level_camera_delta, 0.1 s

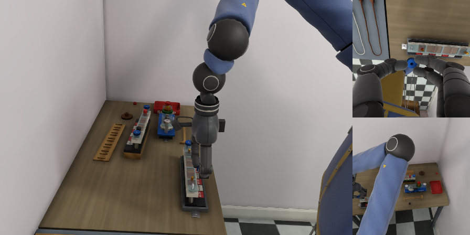R 107 471 639, 5 100 1, -3 -1 100, 12, tips 0 -19 159, 15 16 160, -15 15 160. Base. Camera 611, 3 45 89, 100 -8 0

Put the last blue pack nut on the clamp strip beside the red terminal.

R501531497499493499488t500506497i500492496m500496498 B500500500
